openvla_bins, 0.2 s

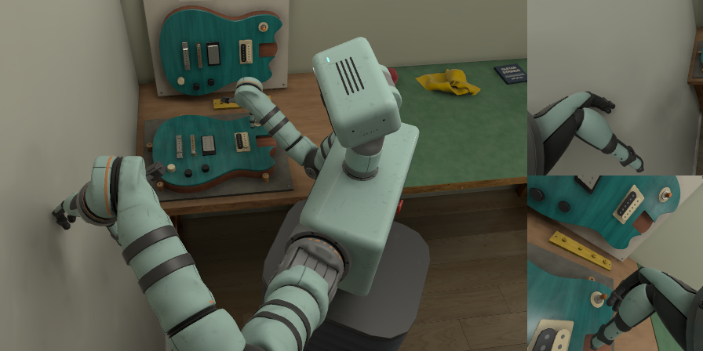R -22 -196 1640, -2 64 77, 37 -71 60, 32, tips 8 -10 103, 17 35 96, 4 35 94. L -271 88 810, -2 64 77, 92 31 -24, 81, tips 13 10 103, 18 -89 104, 4 -90 105. Base. Camera 1223, 2 -65 -76

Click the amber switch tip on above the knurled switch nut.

128 128 128 128 128 128 97 128 125 127 127 126 125 128 123 121 128 128 128 128 128 128 255 128 128 128 128 128 128 128 128 128 128 128 128
